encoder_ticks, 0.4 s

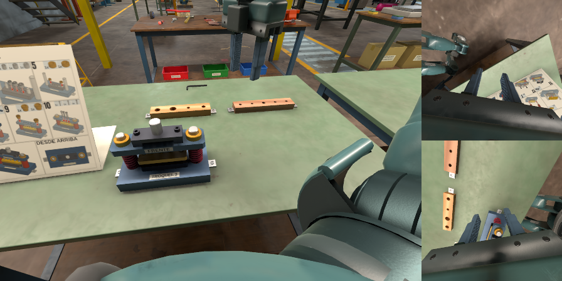R joints 148 58 -123 103 -59 102 124, 390 -312 229, 0 0 -100, -100 -9 0, 51. L joints 137 65 -107 99 113 -113 -35, 389 360 239, 0 0 -100, 94 34 0, 40. Torso joints 298. Base. Head -32 43. Camera 100 -44 381, 62 -39 -68, -53 -85 0
3730,2709,644,3220,1377,3205,3460,51,3601,2792,833,3173,3336,766,1654,40,298,0,0,2048,1684,2537

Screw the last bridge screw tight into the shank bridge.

done
